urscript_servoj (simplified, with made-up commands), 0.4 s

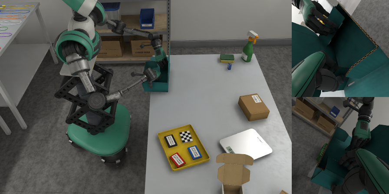R joints 34 43 -35 104 84 -68 -50, 447 -100 807, 1 16 -99, 13 98 16, 55, tips 15 14 125, 21 82 125, 4 86 125, -12 82 122, -28 82 109. L joints 38 36 -40 100 65 -61 -60, 518 86 786, 37 0 -93, -3 100 -1, 0, tips 17 -44 122, 16 -55 126, 6 -45 62, -10 -43 56, -22 -42 51. Torso joints 225. Base. Camera 534 -1372 1917, -8 71 -70, 100 5 -6
right: servoj([0.5891, 0.7494, -0.6149, 1.8218, 1.4645, -1.1887, -0.8780])
right: rq_move(108)
right: set_thumb([0.015, 0.014, 0.125])
right: set_index([0.021, 0.082, 0.125])
right: set_middle([0.004, 0.086, 0.125])
right: set_ring([-0.012, 0.082, 0.122])
right: set_little([-0.028, 0.082, 0.109])
left: servoj([0.6575, 0.6363, -0.7050, 1.7487, 1.1268, -1.0566, -1.0470])
left: rq_move(255)
left: set_thumb([0.017, -0.044, 0.122])
left: set_index([0.016, -0.055, 0.126])
left: set_middle([0.006, -0.045, 0.062])
left: set_ring([-0.010, -0.043, 0.056])
left: set_little([-0.022, -0.042, 0.051])
set_torso([0.225])
set_base([0.000, 0.000, 0.0000])

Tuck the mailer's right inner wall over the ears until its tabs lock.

right: servoj([0.6844, 0.6952, -0.6845, 1.7236, 1.4297, -1.2840, -0.9537])
right: rq_move(157)
right: set_thumb([0.015, 0.019, 0.124])
right: set_index([0.021, 0.078, 0.125])
right: set_middle([0.004, 0.081, 0.125])
right: set_ring([-0.012, 0.077, 0.122])
right: set_little([-0.028, 0.079, 0.109])
left: servoj([0.6625, 0.6266, -0.7182, 1.7211, 1.1281, -1.0713, -1.0536])
left: set_thumb([0.021, -0.078, 0.102])
left: set_index([0.025, -0.016, 0.102])
set_torso([0.224])
set_base([0.000, 0.000, -0.0003])
